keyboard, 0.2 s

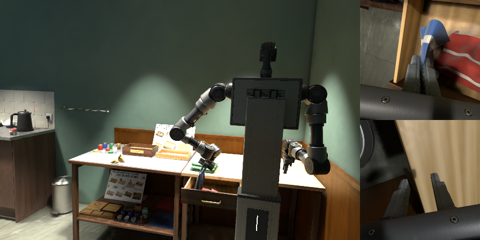R 749 522 1685, 3 95 32, 25 -32 91, 34. L 170 579 1727, -38 88 27, 86 45 -23, 4. Base. Camera 1423, 0 12 99, 100 -3 0

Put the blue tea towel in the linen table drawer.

L> d15 f11 s4 x2
